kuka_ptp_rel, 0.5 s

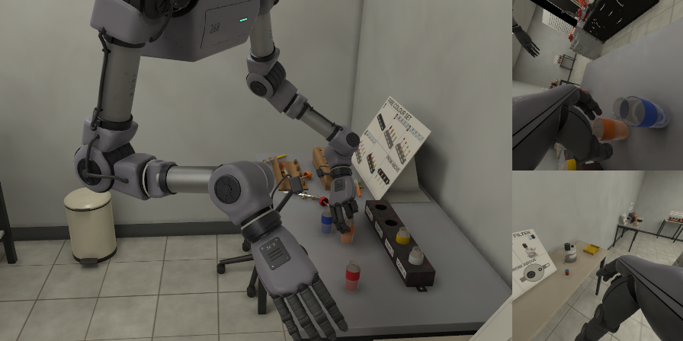R joints -23 2 123 -14 -58 63, 389 -301 317, 36 30 -88, 65 -76 0, 96, tips 15 -12 123, 26 105 124, 5 106 125, -16 106 122, -40 102 103. L joints -14 30 69 89 -56 -143, 273 388 61, 45 -1 -89, 1 100 0, 52, tips 15 -13 124, 24 -80 126, 5 -80 125, -11 -40 66, -27 -38 60. Torso joints 785. Base. Camera 549 -909 826, -37 83 -42, 91 41 1

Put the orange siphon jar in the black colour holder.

L: GRIP(33.9)
L: SET_thumb({thumb_x 0.0, thumb_y -8.0, thumb_z 0.0})
L: SET_index({index_x -1.8, index_y 10.4, index_z 0.0})
L: SET_middle({middle_x 0.0, middle_y 8.6, middle_z 0.0})
